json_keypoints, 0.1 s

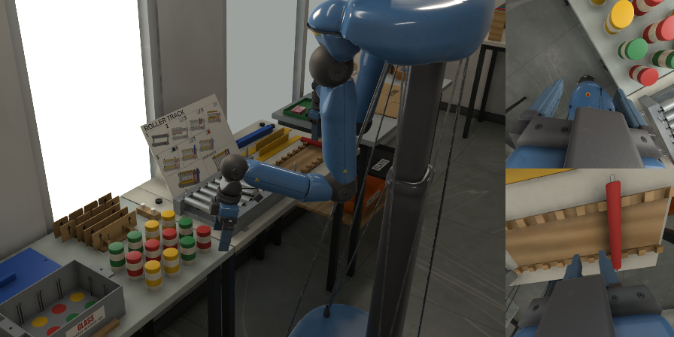R 377 -492 94, 0 1 -100, -12 -99 -1, 33. L 302 402 148, 13 11 -99, 64 -77 0, 94. Base. Camera -411 1544 1081, 42 -78 -47, -88 -48 2
{"right": {"points": [377.2, -492.9, 213.8, 380.4, -465.3, 94.1, 374.1, -518.0, 93.6]}, "left": {"points": [285.9, 388.7, 266.1, 337.8, 357.6, 147.8, 265.3, 445.5, 147.7]}, "base": [0.0, 0.0, 0.000]}

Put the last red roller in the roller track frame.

{"right": {"points": [370.0, -538.3, 212.6, 372.8, -511.6, 92.6, 366.6, -564.3, 92.5]}, "left": {"points": [285.9, 388.5, 266.1, 337.8, 357.5, 147.8, 265.3, 445.4, 147.8]}, "base": [0.0, -0.1, 0.000]}
